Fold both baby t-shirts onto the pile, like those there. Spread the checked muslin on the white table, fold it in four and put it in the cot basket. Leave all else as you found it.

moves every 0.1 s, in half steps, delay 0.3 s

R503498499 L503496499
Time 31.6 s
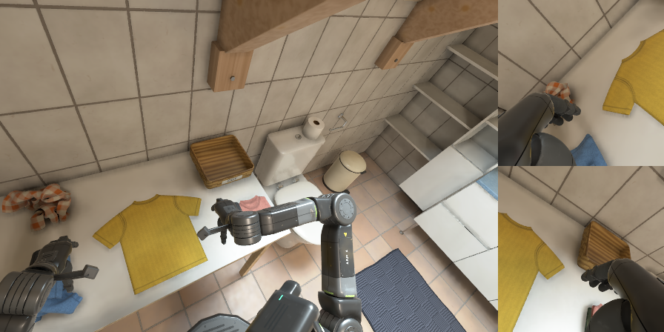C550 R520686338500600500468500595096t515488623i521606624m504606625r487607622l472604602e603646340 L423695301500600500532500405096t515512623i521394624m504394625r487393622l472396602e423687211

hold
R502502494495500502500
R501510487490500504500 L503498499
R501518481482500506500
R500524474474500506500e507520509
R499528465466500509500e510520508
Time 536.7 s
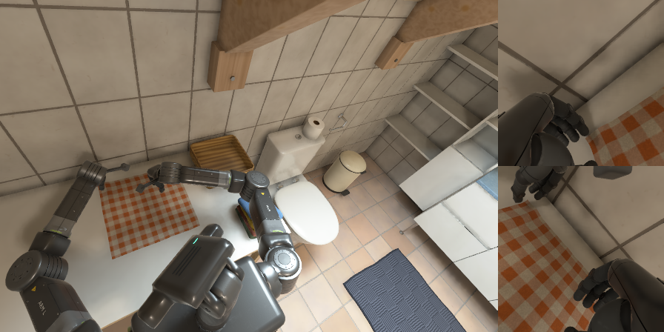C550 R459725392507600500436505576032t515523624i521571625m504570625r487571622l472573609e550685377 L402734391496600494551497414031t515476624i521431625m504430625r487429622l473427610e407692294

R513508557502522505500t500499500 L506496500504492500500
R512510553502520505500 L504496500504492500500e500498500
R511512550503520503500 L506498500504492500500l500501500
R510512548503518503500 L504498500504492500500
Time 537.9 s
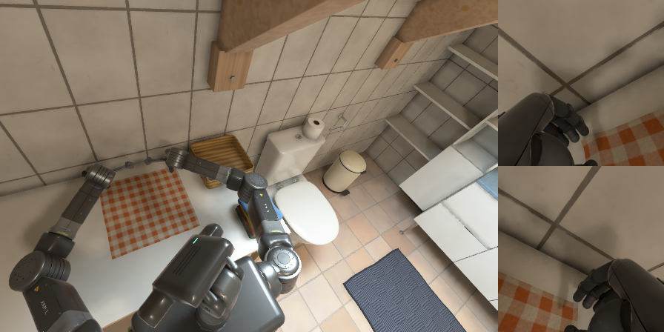C550 R465733424500600503471497596028t515526624i521569625m504569625r487570622l472571609e549687376 L405734393498600502563503422030t515476624i521431625m504431625r487430622l473428610e408695294

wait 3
R501498498
hold
hold
R501504498 L499504497
R501510498 L494510498
R503516499 L493516497
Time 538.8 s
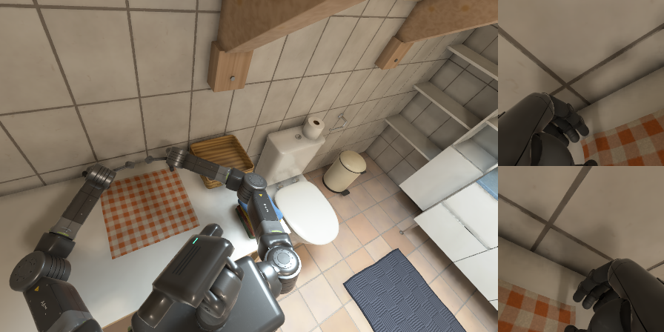C550 R465734426499600504473496596028t515525624i521569625m504568625r487570622l472571609e549687376 L405734393498600503564503423030t515476624i521431625m504431625r487430622l473428610e408695294

R503518499 L493518497
R503520499 L494520498
R501518498 L496518498
R501516498 L498516499
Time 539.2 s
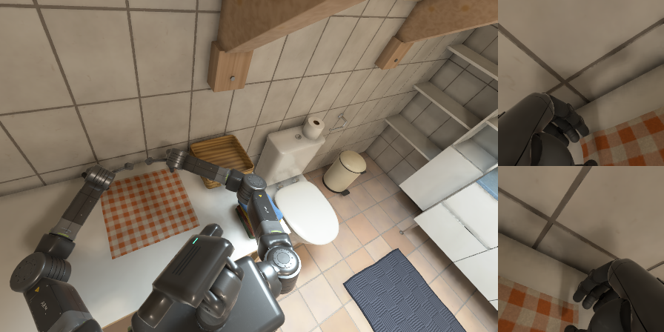C550 R465736426499600504473496596028t515525624i521569625m504568625r487570622l472571609e548688376 L404736393498600503564503423030t515476624i521431625m504431625r487430622l473428610e408696294

R503514499 L499514497
R503512499 L501512498
R501510498 L501510498
R501508498 L501508498
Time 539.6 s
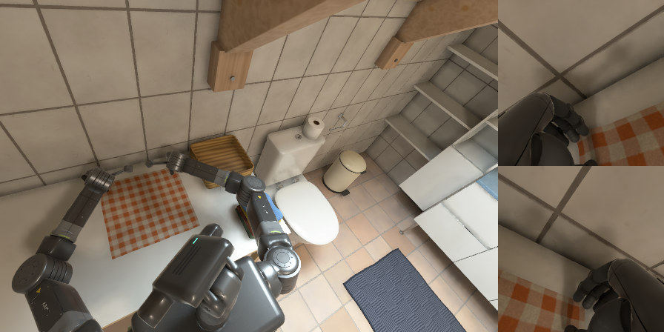C550 R465741426499600503473496596028t515525624i521569625m504568625r487570622l472571609e548691375 L403741392498600503564503423030t515476624i521431625m504431625r487430622l473428610e409698293

R501506498 L501504498
hold
L501502498
hold
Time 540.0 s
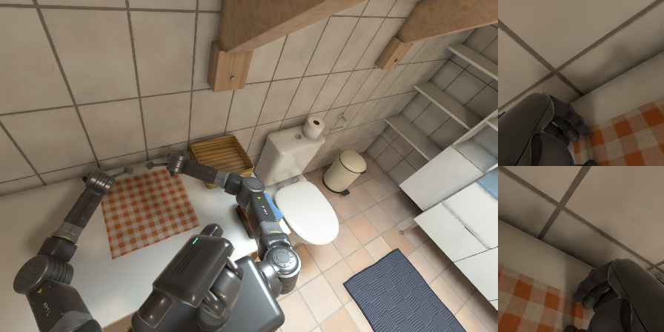C550 R465743426499600504473496596028t515525624i521569625m504568625r487570622l472571609e548692375 L403743392498600503564503423030t515476624i521431625m504431625r487430622l473428610e409699293

Rt500499500
Rt500501500i500499500m500499500r500498500l500499500 Lt500498500i500502500m500502500r500502500l500502500
Rt500503499i499500500r500494500l500495500 Lt501497500m500501500r500506500l500506500
Rt501508499i499498500m500498500 L502502496t501492498i500505499m500502499
R503502497t500502500i500497500m500498500r500498500l500498500 Lt501487497i499506498m500503499
R502500494t500502500i500499500m500499500r500498500l501498500 L502500494m500503499r500502500l500502499
